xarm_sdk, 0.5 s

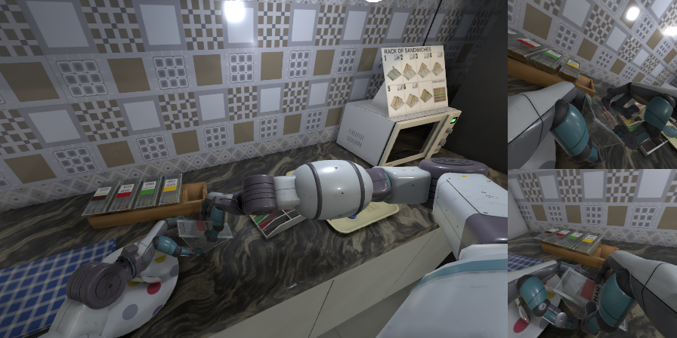R 604 -158 84, 8 51 -85, 98 -19 -2, 26, tips 24 26 134, 25 90 135, 9 56 79. L 609 -123 61, -18 -85 -49, -98 21 1, 82, tips 21 -7 153, 29 -110 155, 6 -109 154. Base. Head -34 35. Camera 175 -50 596, 68 -46 -57, -56 -83 0
right.set_servo_cartesian([603.7, -158.2, 83.8, -178.3, -31.3, 78.2])
right.set_gripper_position(189)
right.move_thumb(24.2, 25.8, 133.7)
right.move_index(24.8, 89.6, 134.9)
right.move_middle(8.6, 55.8, 79.0)
left.set_servo_cartesian([609.4, -122.8, 61.2, 179.4, -60.4, -101.4])
left.set_gripper_position(588)
left.move_thumb(21.1, -6.5, 153.1)
left.move_index(29.5, -109.5, 154.9)
left.move_middle(6.2, -109.0, 154.3)
base.move(0.0, 0.0, 0.0)
head.move(-34.3, 34.8)

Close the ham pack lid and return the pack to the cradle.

right.set_servo_cartesian([603.6, -158.2, 83.7, -178.3, -31.3, 78.2])
right.set_gripper_position(86)
right.move_thumb(26.1, 46.7, 126.3)
right.move_index(27.9, 69.9, 127.1)
right.move_middle(8.6, 55.0, 79.6)
left.set_servo_cartesian([624.2, -53.1, 103.7, 179.4, -60.4, -101.4])
left.set_gripper_position(590)
left.move_thumb(21.6, -7.1, 153.2)
left.move_index(29.4, -109.2, 154.9)
left.move_middle(6.3, -109.1, 154.2)
base.move(0.1, 0.1, 0.0)
